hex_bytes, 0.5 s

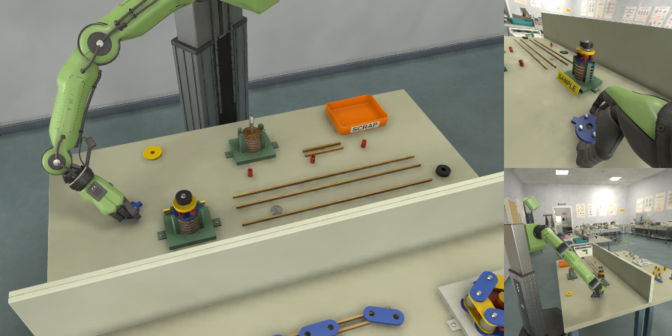R -331 942 762, 28 92 28, 71 0 -70, 39, tips 16 10 115, 15 83 116, 6 44 74, -10 40 66. Base. Camera 1749, -1 72 69, 100 1 0

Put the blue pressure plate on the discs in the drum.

7F58068337F37F380DAD180884879E8087C4795800800800800800800800800800
